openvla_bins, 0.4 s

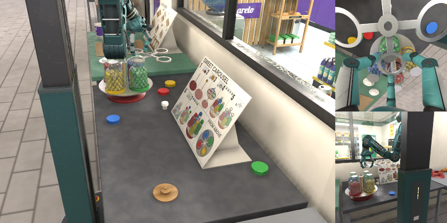R -145 -285 1439, -1 88 48, -95 14 -27, 59, tips 0 -37 152, 33 19 152, -33 19 152. Base. Camera 706, 1 -87 -49

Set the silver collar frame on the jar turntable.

63 114 170 128 114 120 76 128 128 128 128 129 128 128 128 128 128 128 128
